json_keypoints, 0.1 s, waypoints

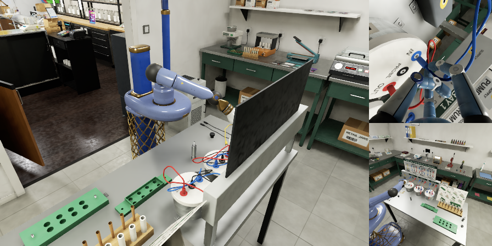R 710 -6 162, 73 33 -59, 54 24 81, 14, tips 0 28 100, 9 -2 142, -8 -1 141. Base. Camera 1104 -984 794, -56 65 -51, 75 66 2
{"arm": {"points": [621.5, -45.7, 232.8, 700.4, -9.6, 148.1, 718.8, -1.4, 175.6], "thumb": [0.0, 28.4, 100.2], "index": [8.5, -1.5, 141.6], "middle": [-7.9, -1.3, 141.5]}, "base": [0.0, 0.0, 0.000]}

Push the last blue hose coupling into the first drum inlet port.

{"arm": {"points": [636.4, -38.0, 244.8, 699.1, -9.1, 145.5, 719.9, 0.1, 166.0], "thumb": [0.0, 28.3, 100.3], "index": [-4.7, -3.7, 134.3], "middle": [5.4, -3.0, 134.3]}, "base": [0.0, 0.3, 0.000]}
